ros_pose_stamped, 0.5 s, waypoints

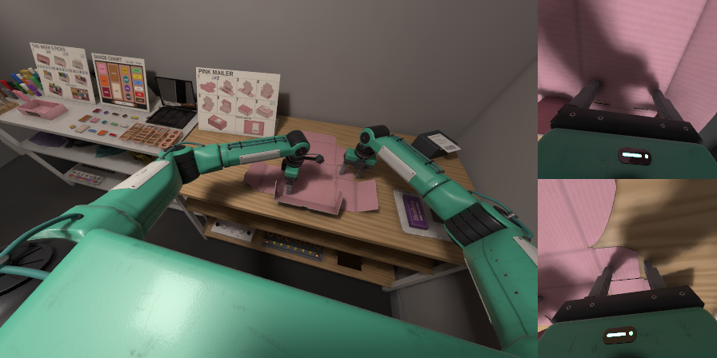R 722 -181 15, -1 8 -100, 1 -100 -8, 59. L 611 56 15, 0 0 -100, -100 0 0, 99. Base. Camera 123 20 638, 60 16 -78, 27 -96 0
right_pose: {position: {x: 0.7215, y: -0.1811, z: 0.0150}, orientation: {x: -0.999, y: -0.003, z: 0.003, w: 0.038}}
right_gripper: {position: 0.0594}
left_pose: {position: {x: 0.6109, y: 0.0557, z: 0.0147}, orientation: {x: 0.707, y: -0.707, z: 0.001, w: 0.001}}
left_gripper: {position: 0.0992}
base: {forward: 0.0000, left: 0.0000, turn_left: 0.000}

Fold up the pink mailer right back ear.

right_pose: {position: {x: 0.7236, y: -0.1676, z: 0.0138}, orientation: {x: -0.999, y: -0.004, z: 0.004, w: 0.041}}
right_gripper: {position: 0.0595}
left_pose: {position: {x: 0.6104, y: 0.0561, z: -0.0042}, orientation: {x: 0.705, y: -0.709, z: 0.001, w: 0.001}}
left_gripper: {position: 0.0996}
